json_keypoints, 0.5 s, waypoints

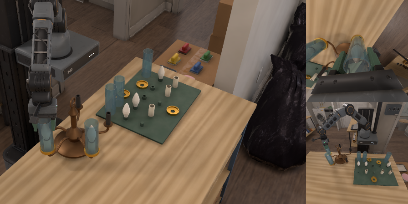R 398 -463 213, 8 -11 -99, -81 -59 0, 52. Base. Camera 1191 -1239 1259, -33 69 -64, 87 49 9
{"arm": {"points": [387.6, -449.2, 331.6, 427.0, -441.6, 212.9, 368.6, -483.9, 212.7]}, "base": [0.0, 0.0, 0.000]}

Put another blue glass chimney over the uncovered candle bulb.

{"arm": {"points": [387.6, -449.1, 329.5, 433.9, -436.0, 210.7, 361.6, -489.6, 210.7]}, "base": [-0.1, 0.0, -0.001]}
